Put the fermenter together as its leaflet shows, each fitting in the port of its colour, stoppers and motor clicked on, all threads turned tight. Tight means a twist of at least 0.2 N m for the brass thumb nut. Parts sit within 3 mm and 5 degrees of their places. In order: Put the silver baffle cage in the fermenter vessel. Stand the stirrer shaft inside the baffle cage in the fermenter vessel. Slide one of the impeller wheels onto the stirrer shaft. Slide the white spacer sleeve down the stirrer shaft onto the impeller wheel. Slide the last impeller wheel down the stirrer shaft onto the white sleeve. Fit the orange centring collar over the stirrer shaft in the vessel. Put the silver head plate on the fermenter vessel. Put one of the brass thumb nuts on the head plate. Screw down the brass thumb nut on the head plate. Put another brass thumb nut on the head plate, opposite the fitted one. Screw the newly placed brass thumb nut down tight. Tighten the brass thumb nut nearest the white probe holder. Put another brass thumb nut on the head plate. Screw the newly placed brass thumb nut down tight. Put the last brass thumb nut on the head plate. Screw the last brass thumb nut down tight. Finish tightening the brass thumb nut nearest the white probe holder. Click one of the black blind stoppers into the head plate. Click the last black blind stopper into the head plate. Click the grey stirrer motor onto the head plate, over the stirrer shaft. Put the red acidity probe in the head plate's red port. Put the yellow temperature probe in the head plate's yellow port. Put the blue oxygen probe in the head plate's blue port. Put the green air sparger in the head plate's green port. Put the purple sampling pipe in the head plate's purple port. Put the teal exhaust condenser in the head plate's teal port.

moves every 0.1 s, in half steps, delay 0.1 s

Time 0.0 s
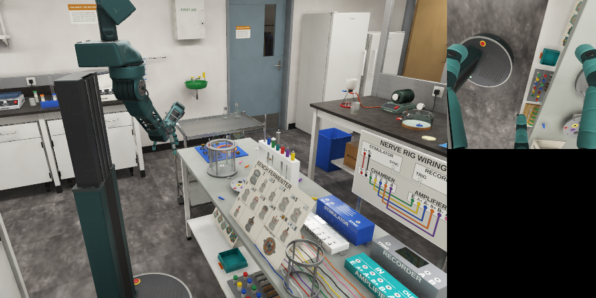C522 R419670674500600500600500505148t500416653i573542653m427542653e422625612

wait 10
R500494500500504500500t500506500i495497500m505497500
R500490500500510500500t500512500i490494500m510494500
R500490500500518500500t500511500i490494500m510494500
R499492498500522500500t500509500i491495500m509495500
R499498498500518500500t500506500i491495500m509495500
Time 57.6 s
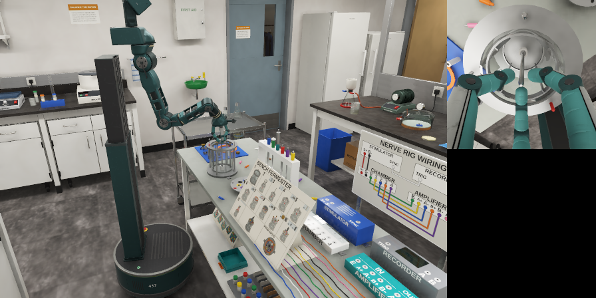C522 R496661689509600500424507436022t500481652i517510653m483510652e418632684

R478486552499486503500
R467498575499480503500
R460508589500476504500
R459516595500474504500
R459524595502474504500
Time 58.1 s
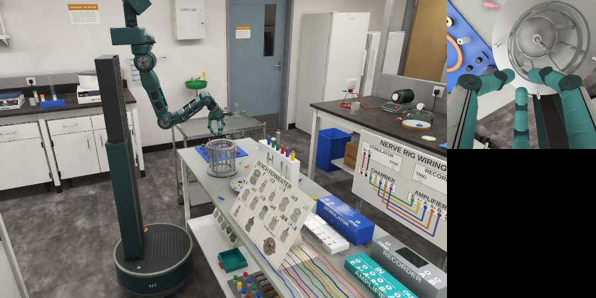C522 R488659706506600500435504424022t500481652i517510653m483510652e415633689

R459530592502474504500
R462534589502474504500
R464540588500474504500
R463548586500476504500
R464552583501478502500
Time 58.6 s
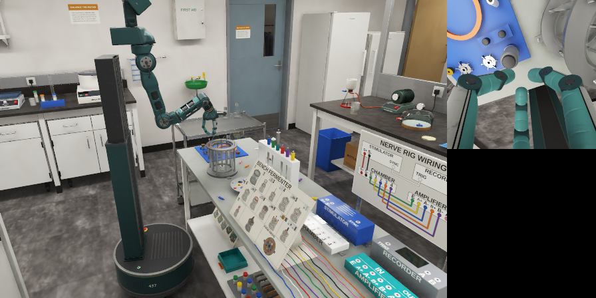C522 R478669731502600500454501411022t500481652i517510653m483510652e411634693

R467560575501478502500
R470568567501480502500
R475570560501484502500
R479570550501486502500
R489572532
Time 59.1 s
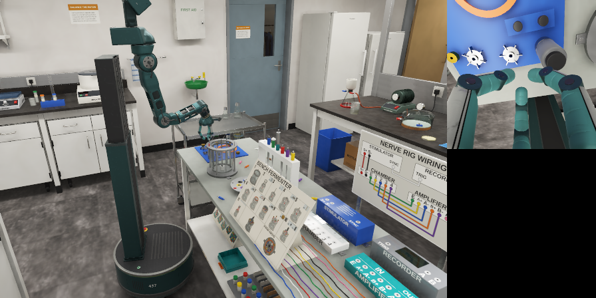C522 R470686749500600499471499404022t500481652i517510653m483510652e410634697

R495572513
R499558503502498499500
R500542500
R502522499502500499500
hold
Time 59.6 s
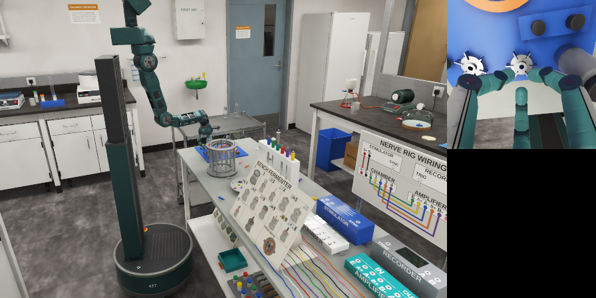C522 R468701752500600500474500403022t500481652i517510653m483510652e411633697

hold
hold
R500508500t500495500i504502500m496502500
R500520500
R500532500
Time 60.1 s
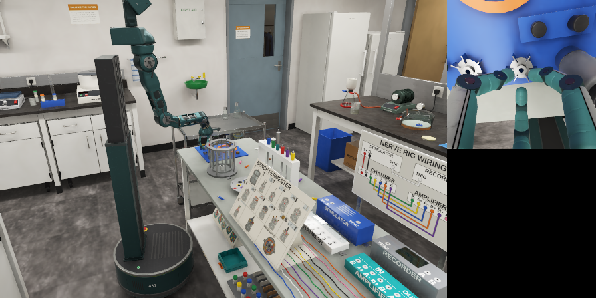C522 R469703752500600500474500404028t500477652i519511652m481511652e411633698

R501538502
R500532500
R500518500
hold
R500502500
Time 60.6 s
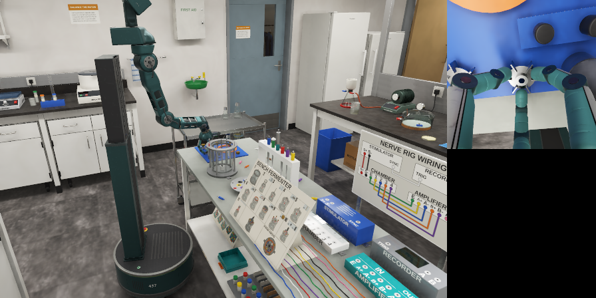C522 R469710752500600500474500404031t500476652i520512653m479512652e413633699

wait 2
Rt500502500m502499500
Rt500504500m504498500
R500500500
Rt500504500m504498500
Rt500504500m499500500
Rt500504500
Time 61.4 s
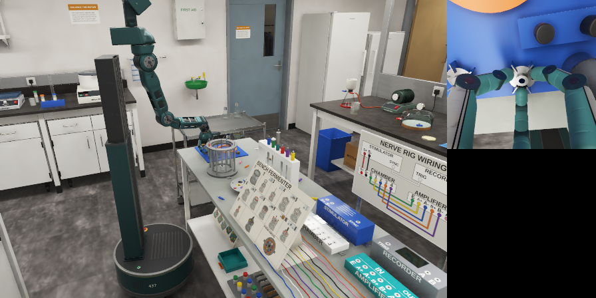C522 R469710752500600500474500404026t500480652i521512653m482510653e413633699

Rt500504500
Rt500505500
Rt500502499i497498499m503498499
Rt500506497i490494496m510494496
Rt500510494i485491492m515491492
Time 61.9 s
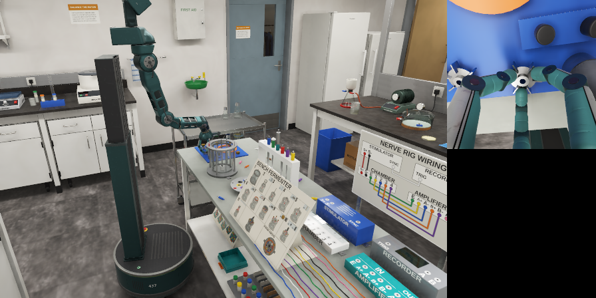C522 R469710753500600500474500404024t500483652i519511652m482511652e413633699

Rt500512494i484491492m517490491
R499500498
R499484498
R500462500
R502436499
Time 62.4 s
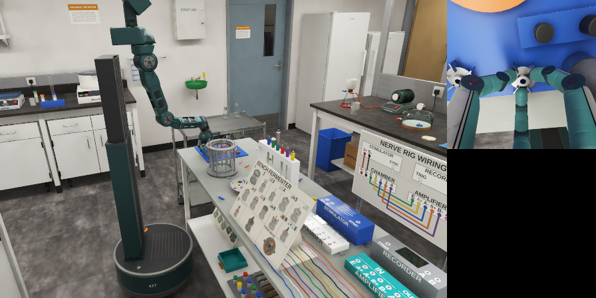C522 R469707752500600500474500404023t500483652i519511652m482510652e412633698

R505422496
R516416482500502500500
R528416467
R538418453498504501500
R542418445498504501500
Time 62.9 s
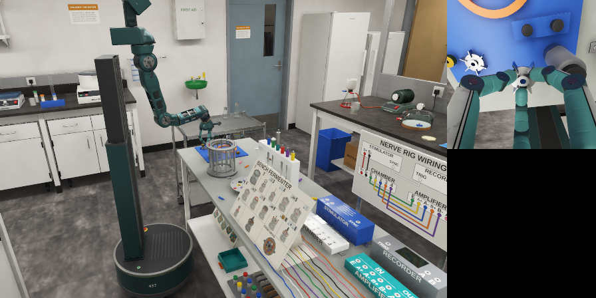C522 R473687747500600500473501404023t500483652i519511652m482510652e412633696

R547422436500504500500
R548430429500506500500
R546436423498506501500
R543440418498506501500
R540446412
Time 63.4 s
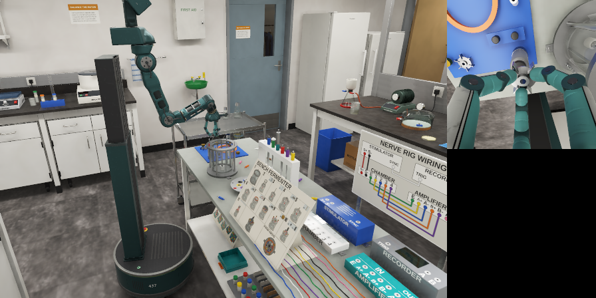C522 R484667729500600500468501405023t500483652i519511652m482510652e420632693

R539450409498504501500
R534456404498506501500
R528462400500506500500
R524470400500506500500
R521476404498506501500
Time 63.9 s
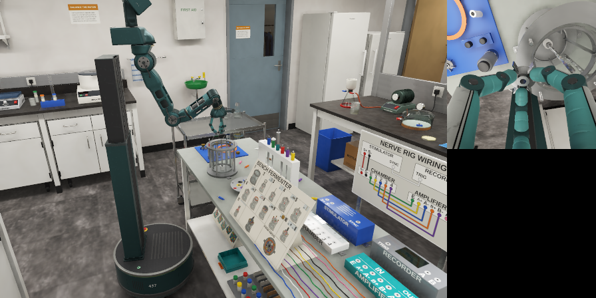C522 R493656704501600501463501407023t500483652i519511652m482510652e429629686

R512488423498504501500
R506500446498504501500
R502510472
R501514493
hold
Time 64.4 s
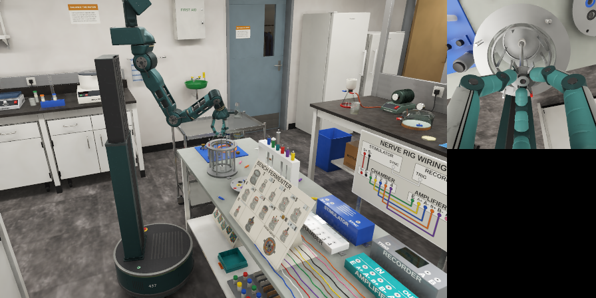C522 R496655688500600500460500408023t500483652i519511652m482510652e431628681

hold
R500500500
hold
R500502500
R499508503
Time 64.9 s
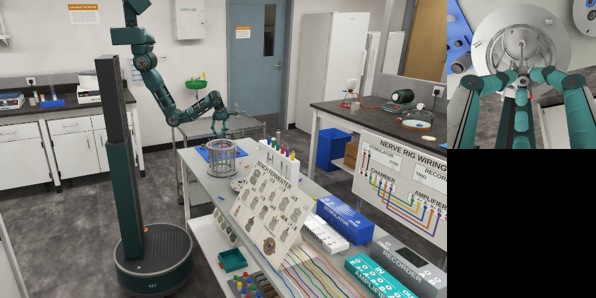C522 R496656688500600500460500408023t500483652i519511652m482510652e431628681

R500516504499500503500
R500520504
R502520504
R501522502
R500526500
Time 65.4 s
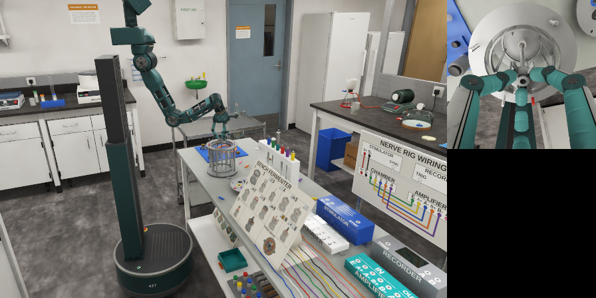C522 R496661689499600499460499408023t500483652i519511652m482510652e429628682

R499538498
R499550498
R500564500
R500570500
R500556500
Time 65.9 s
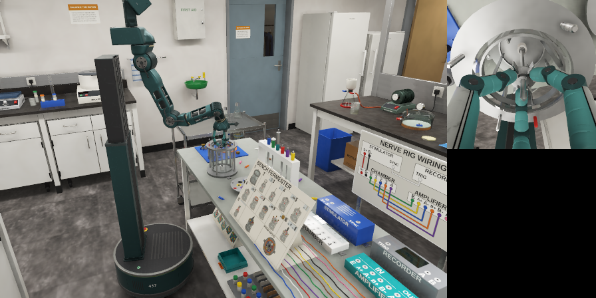C522 R496675689498600499460499408023t500483652i519511652m482510652e426630682

R500534500
R500516500
hold
hold
hold
hold
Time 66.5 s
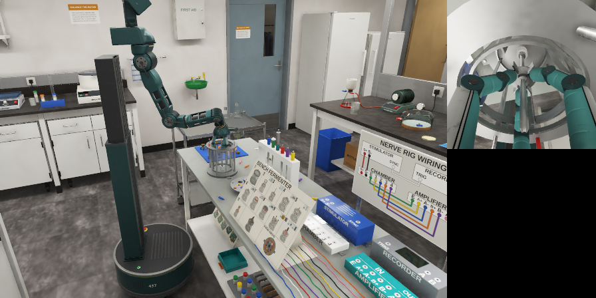C522 R496680689499600499460499408023t500483652i519511652m482510652e425630683

hold
Rt500508496i488493494m513493494
Rt500501499i494497498m505497498
Rt500496500i499499500m501500500
R500496500t500495500m499500500
R500480500t500495501
R500460500
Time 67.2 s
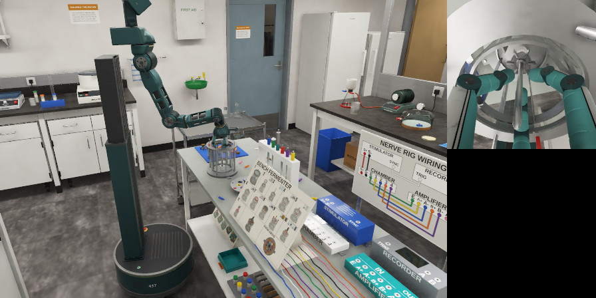C522 R496678689499600499460499408025t500479652i518510652m482510652e425630683

R500434500t500500501
R500416500
R501420502
R503438507
R515462531
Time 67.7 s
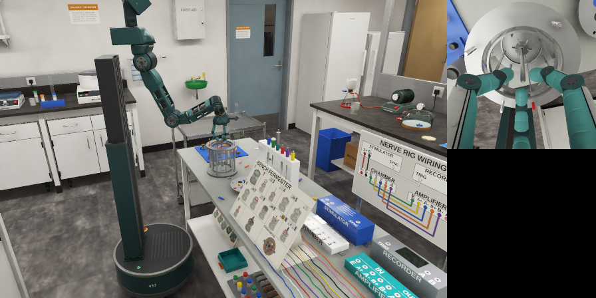C522 R496660690499600499460499408026t500479653i518510652m481511653e430628682

R525480557
R531500580
R532512596502502499500
R529520599
R525526599
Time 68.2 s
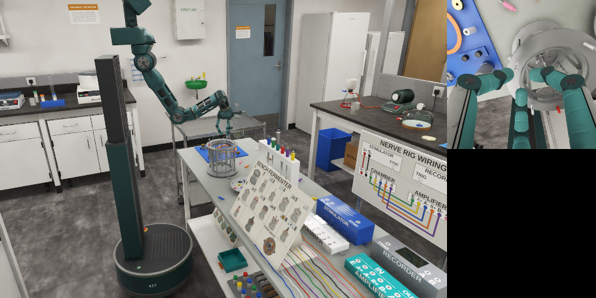C522 R504660711499600500459499409026t500479653i518510652m481511653e436625690

R518538595
R515546592501500497500
R512558585
R508566578
R505570566501502497500
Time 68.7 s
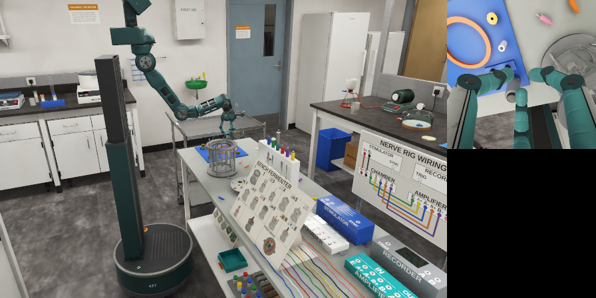C522 R507673734499600500459499409026t500479653i518510652m481511653e438623700

R501574555
R501576535
R501572515
R499562503
R499546498
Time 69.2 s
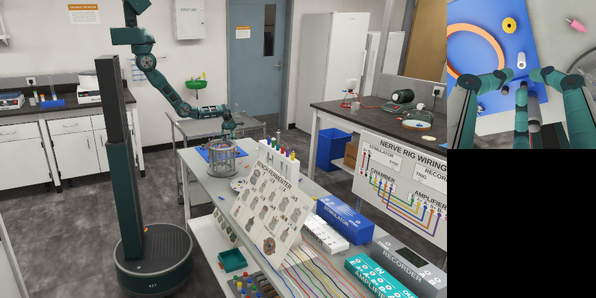C522 R508692743499600500459499409026t500479653i518510652m481511653e440621704

R501524497
hold
R500500500
hold
R500502500
R500514500500504500500
